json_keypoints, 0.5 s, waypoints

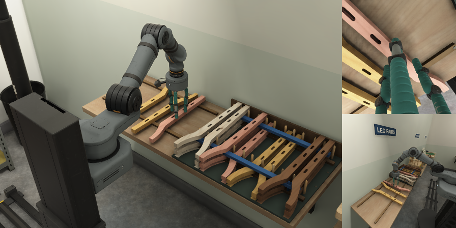R 624 151 58, -1 0 -100, 3 -100 0, 57. Base. Camera -531 -949 1159, 58 58 -57, 68 -73 -5
{"arm": {"points": [625.4, 150.9, 178.0, 622.6, 189.6, 58.1, 625.1, 112.7, 57.9]}, "base": [0.0, 0.0, 0.000]}

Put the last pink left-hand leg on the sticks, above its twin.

{"arm": {"points": [625.0, 150.2, 149.7, 622.3, 188.9, 29.8, 625.0, 112.0, 29.6]}}
